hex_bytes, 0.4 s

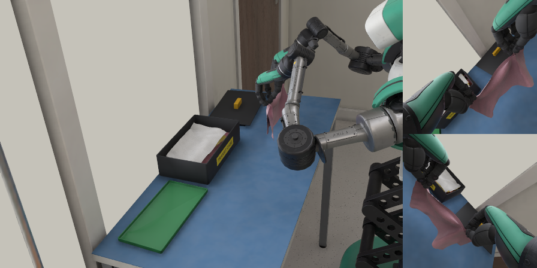R 243 671 1549, -7 100 1, -99 -7 12, 0, tips 14 47 122, 19 57 125, 4 54 124, -12 51 121, -28 54 109. L 174 670 1392, -7 100 5, 78 9 -62, 0, tips 12 -45 121, 21 -44 124, 2 -48 126, -13 -47 122, -28 -49 109. Base. Camera 849, -4 49 87, 100 8 0

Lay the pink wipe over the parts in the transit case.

AAE92A8167E07FC81FFFF80080080080080080080080080080080080080080080051786D7FA8068067FFFFF800800800800800800800800800800800800800800800800800800
